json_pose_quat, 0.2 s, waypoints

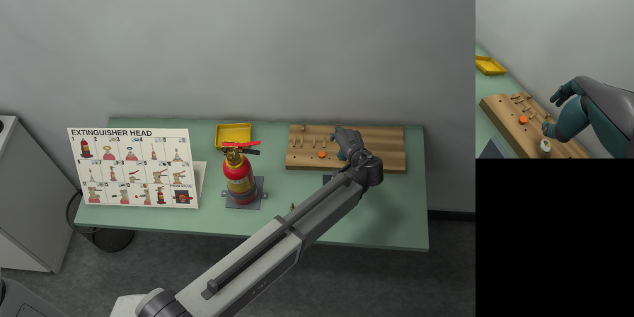R 790 -190 150, 33 32 -89, 79 43 45, 41, tips 15 19 122, 24 74 123, 6 75 123, -9 31 78, -18 32 70. Base. Camera -134 -367 1557, 48 28 -83, 29 -94 -15
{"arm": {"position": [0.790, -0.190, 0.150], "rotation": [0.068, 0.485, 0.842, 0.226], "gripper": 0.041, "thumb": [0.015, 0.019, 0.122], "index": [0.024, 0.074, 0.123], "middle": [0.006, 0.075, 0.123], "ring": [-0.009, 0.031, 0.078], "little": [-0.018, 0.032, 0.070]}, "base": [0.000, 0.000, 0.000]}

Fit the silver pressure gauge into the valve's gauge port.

{"arm": {"position": [0.811, -0.213, 0.121], "rotation": [0.021, 0.533, 0.840, 0.098], "gripper": 0.042, "index": [0.024, 0.076, 0.123], "middle": [0.006, 0.076, 0.122], "ring": [-0.009, 0.031, 0.077], "little": [-0.018, 0.032, 0.071]}}
